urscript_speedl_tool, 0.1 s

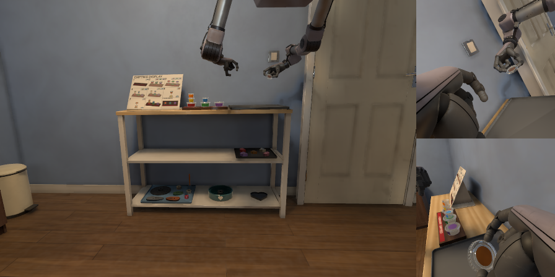R 438 -106 1622, -50 77 -40, -72 -11 68, 24, tips 14 21 109, 24 76 110, 5 44 63, -12 43 56, -28 40 52. L 171 -129 1530, 47 86 21, -63 49 -61, 36, tips 15 -11 114, 24 -81 115, 5 -44 74, -11 -40 66, -27 -38 59. Base. Camera 913, 0 20 98, 100 2 0

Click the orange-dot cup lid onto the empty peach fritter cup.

speedl(in_tool([-0.065, -0.066, -0.018, 0.20, -0.67, -0.28]), a=5) # right
rq_move(230) # right
set_thumb([0.000, 0.000, 0.000]) # right
set_index([0.000, 0.000, 0.000]) # right
set_middle([0.000, 0.000, 0.000]) # right
set_ring([0.000, 0.000, 0.000]) # right
set_little([0.000, 0.000, 0.000]) # right
speedl(in_tool([-0.025, 0.136, -0.034, -0.48, -0.18, -0.03]), a=5) # left
rq_move(158) # left
set_thumb([0.000, 0.000, 0.000]) # left
set_index([0.000, 0.000, 0.000]) # left
set_middle([0.000, 0.000, 0.000]) # left
set_ring([0.000, 0.000, 0.000]) # left
set_little([0.000, 0.000, 0.000]) # left
set_base([0.000, 0.000, 0.00])
